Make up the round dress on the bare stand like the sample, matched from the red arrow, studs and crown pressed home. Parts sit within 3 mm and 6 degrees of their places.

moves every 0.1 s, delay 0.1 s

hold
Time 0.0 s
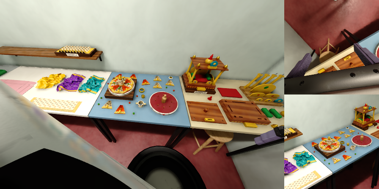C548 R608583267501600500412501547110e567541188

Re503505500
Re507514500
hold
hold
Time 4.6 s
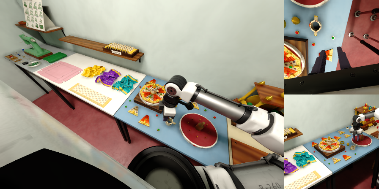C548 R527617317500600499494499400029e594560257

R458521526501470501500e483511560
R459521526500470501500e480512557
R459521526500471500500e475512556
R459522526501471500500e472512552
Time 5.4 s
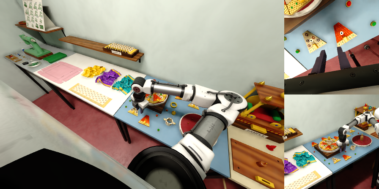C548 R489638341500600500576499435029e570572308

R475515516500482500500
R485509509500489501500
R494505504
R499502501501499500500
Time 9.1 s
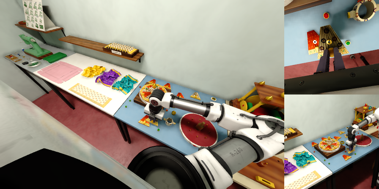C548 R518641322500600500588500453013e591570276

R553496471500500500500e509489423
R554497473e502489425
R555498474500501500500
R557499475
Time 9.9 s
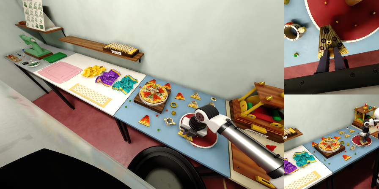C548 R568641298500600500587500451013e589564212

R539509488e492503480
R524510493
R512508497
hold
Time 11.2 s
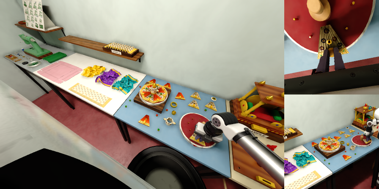C548 R581646295500600500587500451013e587567207

R500506499
R500506500
R500506500
R500506500
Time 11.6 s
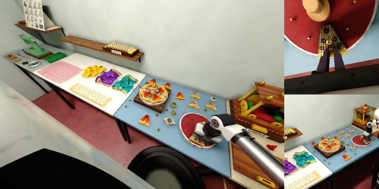C548 R581648295500600500587500451013e587568208

R500506500
R500505500
hold
R500500500
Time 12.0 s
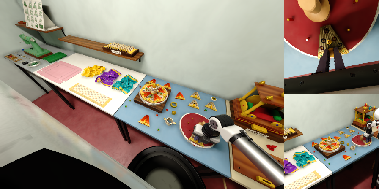C548 R581650295500600499587500451013e587569208

hold
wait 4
R500500500500500500516
hold
hold
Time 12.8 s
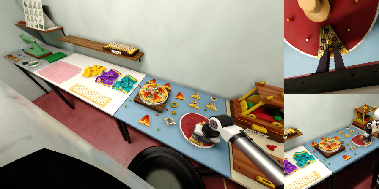C548 R581650295500600500587500451015e587569208

hold
R500498500
R500493500501500500500
R498486501
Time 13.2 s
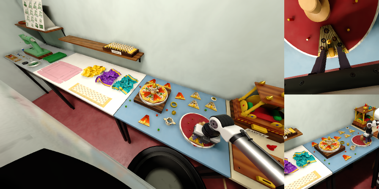C548 R581649295500600500587500451029e587569207

R489478504
R476476509500499501500
R460484516
R449494521499498500500e514496537
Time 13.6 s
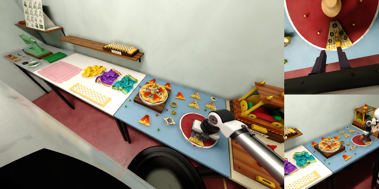C548 R574641298500600501587501451029e587566209

R444500523499498500500e516499547
R443502523500498500500e515503551
R442503523500498500500e513507559
R443505523500497501500e509507564
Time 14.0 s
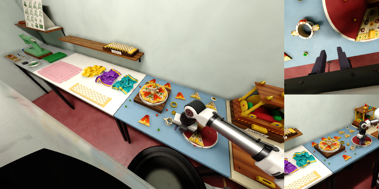C548 R550641308500600500589500454029e593565227

R444506523
R443506522500498500500
R443507523500498500500
R445508523500498500500
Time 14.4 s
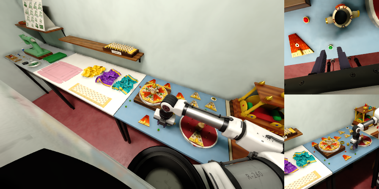C548 R525644318500600500590500457029e595570257

R450508521500498500500e480511566
R457508518500498500500e478509555
R470507512e484506536
R482505507
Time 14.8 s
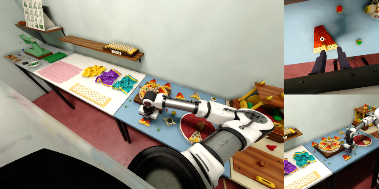C548 R504647326500600500591500459029e585575288

R493502503
R498501501
hold
hold
R500504501
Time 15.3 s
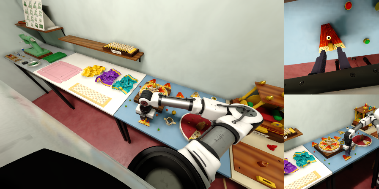C548 R502647327500600500591500459029e584575291

R499509502
R499514502
R499516501
R500513500
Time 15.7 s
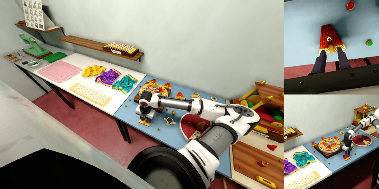C548 R502652328500600500591500459029e583578292

R500508500
R500504500
hold
hold
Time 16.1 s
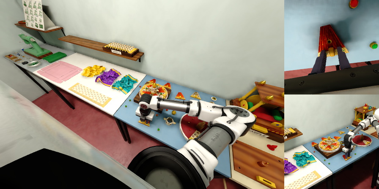C548 R502655328500600500591500459029e583580292

R500500500500500500471
hold
hold
hold
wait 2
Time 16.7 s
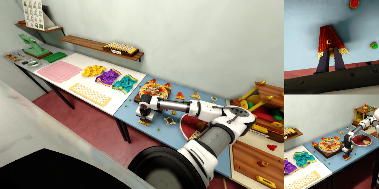C548 R502655328500600500591500459013e583580292

R500499500
R501492499
R505485498500502500500
R518479495500507500500
R532476492500512500500
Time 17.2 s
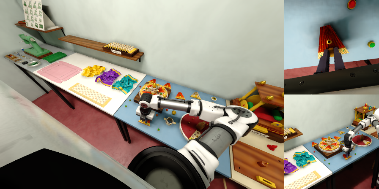C548 R502652327500600500591500458013e584578290

R544478488500516500500e523482447
R551483486500519500500e521485438
R554488485500520500500e517488434
R555492484499520500500e510491437
